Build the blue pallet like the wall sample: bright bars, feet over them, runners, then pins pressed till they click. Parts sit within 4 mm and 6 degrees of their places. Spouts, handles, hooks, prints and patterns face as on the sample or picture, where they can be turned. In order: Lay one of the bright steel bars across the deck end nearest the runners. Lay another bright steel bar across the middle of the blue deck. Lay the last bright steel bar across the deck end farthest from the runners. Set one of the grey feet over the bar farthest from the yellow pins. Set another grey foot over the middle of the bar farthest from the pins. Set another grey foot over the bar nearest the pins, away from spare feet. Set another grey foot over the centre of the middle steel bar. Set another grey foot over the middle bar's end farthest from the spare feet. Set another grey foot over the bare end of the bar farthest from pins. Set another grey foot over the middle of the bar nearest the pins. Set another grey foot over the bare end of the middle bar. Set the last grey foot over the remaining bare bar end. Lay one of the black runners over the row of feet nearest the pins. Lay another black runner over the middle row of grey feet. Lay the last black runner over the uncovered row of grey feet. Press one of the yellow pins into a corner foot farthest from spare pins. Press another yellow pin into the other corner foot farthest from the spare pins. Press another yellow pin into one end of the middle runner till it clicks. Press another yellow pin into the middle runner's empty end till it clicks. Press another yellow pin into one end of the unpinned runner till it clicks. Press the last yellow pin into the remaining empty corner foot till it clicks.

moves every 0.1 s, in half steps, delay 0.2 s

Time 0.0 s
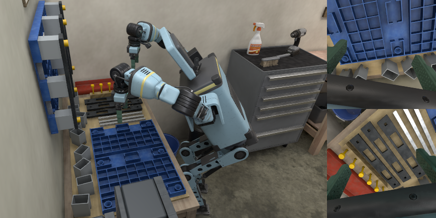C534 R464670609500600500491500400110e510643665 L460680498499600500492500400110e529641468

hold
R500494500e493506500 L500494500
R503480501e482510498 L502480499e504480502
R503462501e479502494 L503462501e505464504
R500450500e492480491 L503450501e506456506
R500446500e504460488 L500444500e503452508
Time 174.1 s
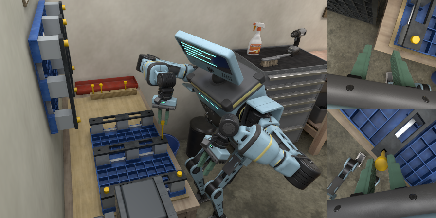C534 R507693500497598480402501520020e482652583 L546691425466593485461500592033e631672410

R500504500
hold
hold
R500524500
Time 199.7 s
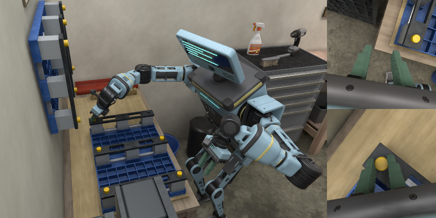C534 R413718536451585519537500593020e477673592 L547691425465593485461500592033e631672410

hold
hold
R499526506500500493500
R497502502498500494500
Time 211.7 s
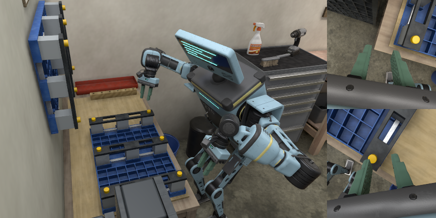C534 R483698563485594471411500546033e494668654 L546691425466593485461500592033e631672410

R451410528470482513500
R452410529471480510500
R452412529470480508500
R451414528470482508500
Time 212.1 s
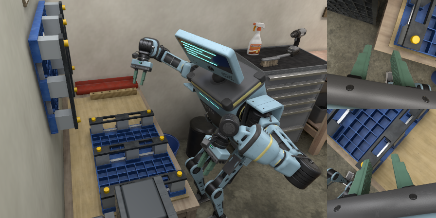C534 R470676570482582446405500531033e502668663 L546691425466593485461500592033e631672410

R454412528468482507500
R455410530469480504500
R455412530469480504500e487484484
R455414530469482504500
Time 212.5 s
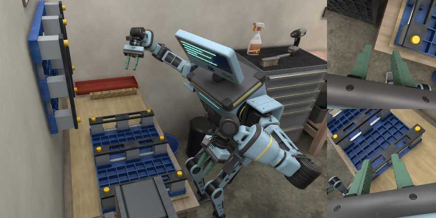C534 R460656576487567426401500517033e503668664 L546691425466593485461500592033e631672410

R458416531471484503500
R460422529472482502500
R465436523474484501500
R472454519480490499500
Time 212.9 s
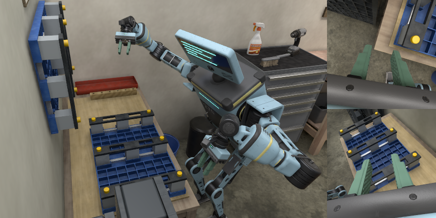C534 R450637583497548412400500503033e499664660 L546691425466593485461500592033e631672410

R484474513488494501500
hold
hold
hold
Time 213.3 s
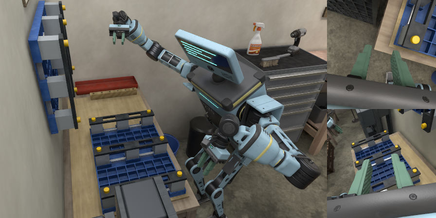C534 R444627587506534406400500494033e494662653 L546691425466593485461500592033e631672410

R499502498502502499540 L500500500500500500540
R499500498500502500540 L500500500500500500540
R500500500500500500540 L500500500500500500540
R501500502500500500540 L500500500500500500540
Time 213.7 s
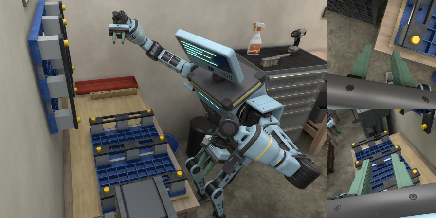C534 R444627587505534406400499494033e494662653 L546691425466593485461500592033e631672410

R500500500500500500540 L500500500500500500540
R500500500500500500540 L500500500500500500530
R500500500500500500540
R500500500500500500537
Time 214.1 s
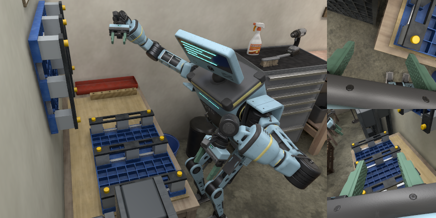C534 R444627587505534406400499495059e494662653 L546691425466593485461500592095e631672410

hold
hold
hold
hold
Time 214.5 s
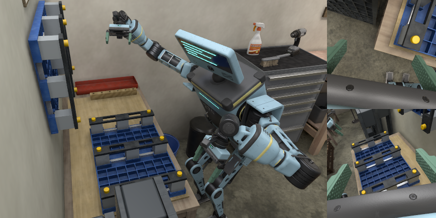C534 R444627587505534406400499495110e494662653 L546691425466593485461500592110e631672410

hold
hold
hold
hold
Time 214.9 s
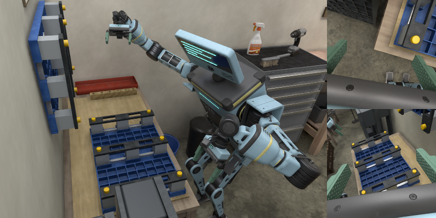C534 R444627587505534406400499495110e494662653 L546691425466593485461500592110e631672410

hold
hold
hold
hold
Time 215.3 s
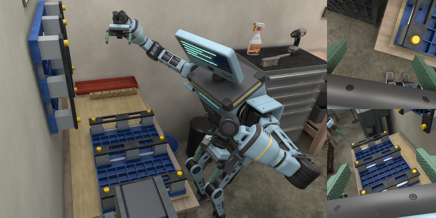C534 R444627587505534406400499495110e494662653 L546691425466593485461500592110e631672410

done
